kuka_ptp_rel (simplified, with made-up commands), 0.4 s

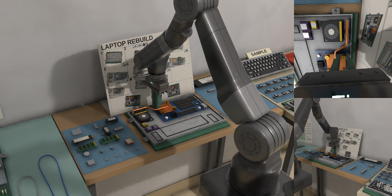R joints -13 48 83 0 49 -81, 587 59 41, 0 0 -100, 100 7 0, 19. Torso joints 433. Base. Camera -507 653 835, 76 -38 -52, -45 -89 -1

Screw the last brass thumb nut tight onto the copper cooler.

PTP_REL {A1 0.11, A2 -0.06, A3 0.21, A4 -0.04, A5 -0.56, A6 -51.12}
